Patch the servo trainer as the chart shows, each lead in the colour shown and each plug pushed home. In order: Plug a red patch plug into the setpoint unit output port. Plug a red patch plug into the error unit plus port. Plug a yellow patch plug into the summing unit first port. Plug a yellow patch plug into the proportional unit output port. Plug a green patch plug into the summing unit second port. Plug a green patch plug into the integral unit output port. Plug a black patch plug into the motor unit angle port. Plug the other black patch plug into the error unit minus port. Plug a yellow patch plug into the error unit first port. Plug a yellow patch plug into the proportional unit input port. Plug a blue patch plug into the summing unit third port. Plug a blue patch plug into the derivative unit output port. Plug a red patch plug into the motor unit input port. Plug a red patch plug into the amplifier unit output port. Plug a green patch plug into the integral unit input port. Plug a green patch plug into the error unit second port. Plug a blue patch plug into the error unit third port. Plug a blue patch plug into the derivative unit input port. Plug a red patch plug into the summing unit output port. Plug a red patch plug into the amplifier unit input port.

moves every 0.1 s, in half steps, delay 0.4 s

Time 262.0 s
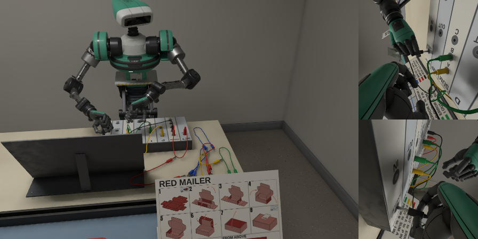C529 R404709589515544411599494513002t517534607i519557607m506545563r490543556l478542550e336691701 L445696595496566425600500495015t517474607i517432608m506456574r490460566l478461559e519676695

R500510500516500504500i502492496
R500514503
R499516501503500500500t501509495i502490494
R500518500t501511494i502489493
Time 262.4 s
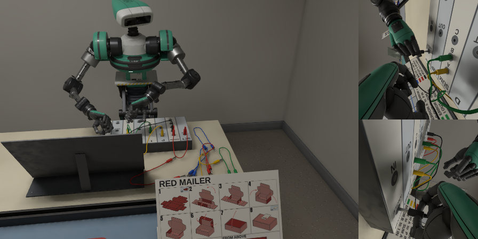C529 R404710589515551415599494514002t517534606i518557607m506545563r490543556l478542550e336690699 L445696595496566425600500495015t517474607i517432608m506456574r490460566l478461559e519676695

R500520500t501513493i501487492 L500500500
R497522500t503515492i499485491
R497524500t505517491i497484491
R499524499t506517491i501483489
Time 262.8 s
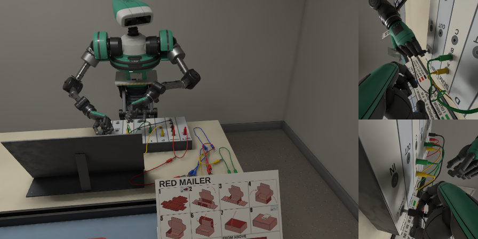C529 R404713589514557419599494513002t517534606i521557608m506545563r490543556l478542550e337689697 L445696595496566425600500495015t517474607i517432608m506456574r490460566l478461559e519676695

R499524499
R500526500
R501524499
R500520500
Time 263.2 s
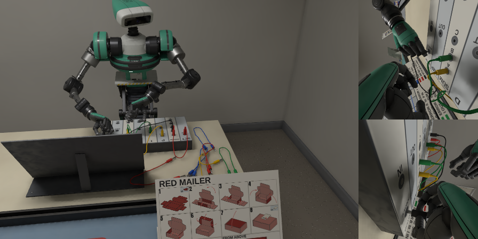C529 R404715589514557419599494513001t514535605i519558608m506545563r490543556l478542550e337690698 L445696595496565425600500495015t517474607i517432608m506456574r490460566l478461559e519676695

R500518500
hold
R501512499
R501506499
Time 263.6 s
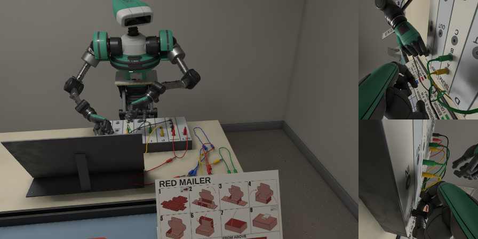C529 R404717589514557419599494513001t514535605i518558608m506545563r490543556l478542550e338690698 L445696595496565425600500495015t517474607i517432608m506456574r490460566l478461559e519676695

R501498499
R501496499
hold
hold
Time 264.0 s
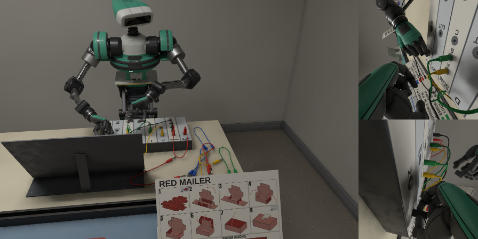C529 R404717589514557419599494513001t514535605i518558608m506545563r490543556l478542550e338690698 L445696595496565425600500495015t517474607i517432608m506456574r490460566l478461559e519676695

Rt504513494i503486492 L509480505503498500500
Rt501504498i501495498 L516462509506496500500
Rt500499500i500501500 L523450513513490501500
R500498500t500499500 L527450515521484501500
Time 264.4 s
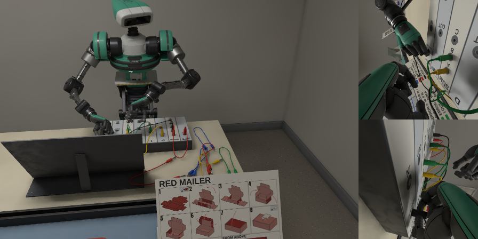C529 R404717589514557419599494513001t515535605i518558608m506545563r490543556l478542550e338690698 L445696595496566425600500495015t517474607i517432608m506456574r490460566l478461559e519676695

R499496507t500498500i500502500 L529456513527480501500
R499492516t500497500i500502500 L527464512530478501500
R497488527t500494500i499507500m500500502r500499501l500499501 L526470513528478502500
R495480534t501494500i499508499m500499506r500499502l501497503 L526472516530478503500
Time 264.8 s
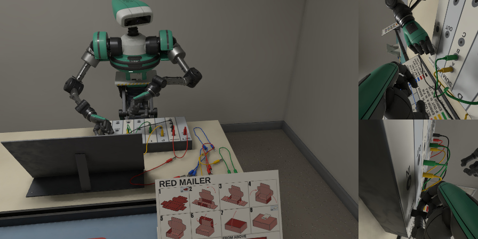C529 R404717590514557419599494513003t515534606i518559609m506545563r490543556l478542550e338690698 L450688598501572431600500502015t517474607i517432608m506456574r490460566l478461559e522672694

R494466533500500503500t502496500m500500506r500498506l500499504 L530474518530478506500e507472490
R492446523499500507500t502498501m500500506r500499504l501499503 L532474516530478506500
R489424512500502508500m500500505l501500505 L534480516529478508500
R483408503502506507500m500499504r500498503 L536482517529478508500
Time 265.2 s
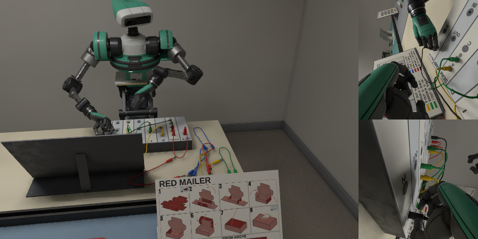C529 R404715593514557419599494513010t515529606i518564609m506545564r490542556l478541551e335690700 L455682601508584446599500516015t517474607i517432608m506456574r490460566l478461559e522667692

R479400499502512504500r500498503l500500504 L536484520527480509500
R474400498501516501500r500499503l500500502 L537484522526480511500
R469402498500520500500m500500501 L540486521527478512500
R462406497500524500500r500501502 L543488521527478512500
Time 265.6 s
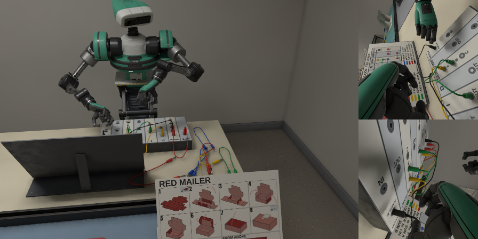C529 R401702597510557419599499511015t517526606i517568608m506544572r490541561l479539557e329686702 L462678605511594466595501532015t517474607i517432608m506456574r490460566l478461559e524662691

R449414496501526501500 L545490523526478513500
R439426495503526500500e488478492 L546492524524478515500
R443448496503524500500 L547494526526478516500
R456466497500518500500 L547496526524480515500
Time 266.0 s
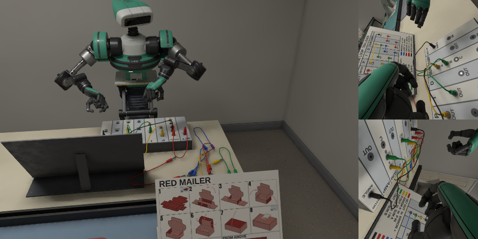C529 R395681597499558418600500498014t517526607i517568608m506543574r490539564l479539559e326679698 L470675610506599487589501546015t517474607i517432608m506456574r490460566l478461559e526660692

R474482498500510500500 L540498521520484514500
R490496499500504500500 L529498516514488511500
L516498507
L506500503501498501500
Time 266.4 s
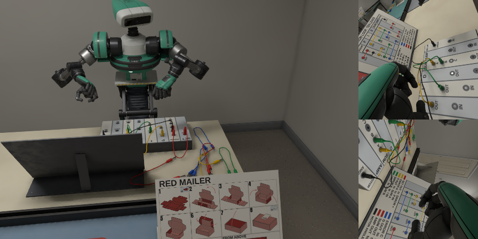C529 R382667596483559421598500479014t517526607i517568608m506543574r490540566l479539559e322674697 L481673617494600507579500562015t517474607i517432608m506456574r490460566l478461559e532660697

hold
hold
hold
B499502499
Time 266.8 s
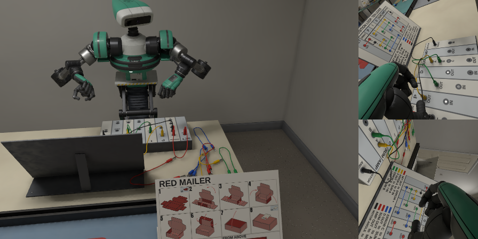C529 R380666596482559421597500478014t517526607i517568608m506543574r490540566l479539559e322674697 L485673620489599513575500566015t517474607i517432608m506456574r490460566l478461559e534661699

B498505497
B496509494
B495512492
B493515490
L501498501 B491519487
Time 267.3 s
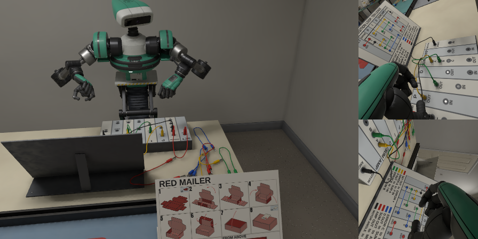C529 R380666596482559421597500477014t517526607i517568608m506543574r490540566l479539559e323674698 L485673620489599513575500566015t517474607i517432608m506456574r490460566l478461559e535661699

B490522485
B489525483
B488529481
B486532478
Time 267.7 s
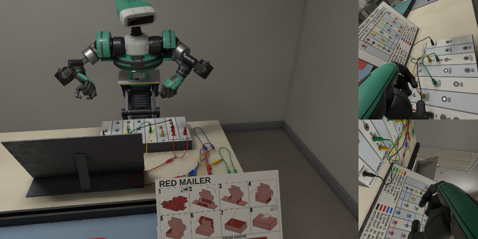C529 R382666600480559422597500475014t517526607i517568608m506543574r490540566l479539559e326674702 L487673621489599513577500564015t517474607i517432608m506456574r490460566l478461559e538661699

B485535477
B484537475
R501498501 B483540473
B481542471
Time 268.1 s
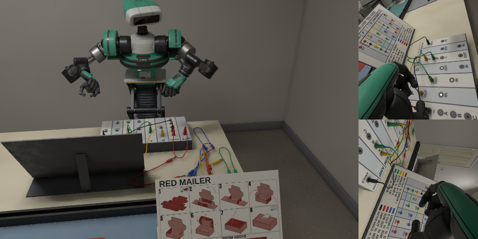C529 R385666610475559423595500469014t517526607i517568608m506543574r490540566l479539559e336674717 L491673625490599514581500559015t517474607i517432608m506456574r490460566l478461559e547661700

B481545470
B480547469
B479549467
B478550466
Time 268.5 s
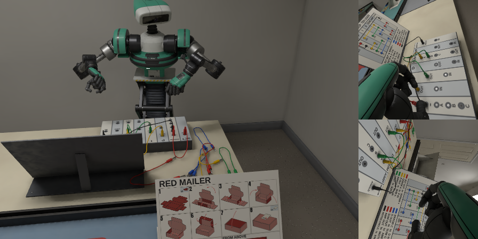C529 R389666622470559425593500463014t517526607i517568608m506543574r490540566l479539559e346674729 L496673629491599515585500553015t517474607i517432608m506456574r490460566l478461559e556661700

B478552466
B478553465
B478554464
B477554463
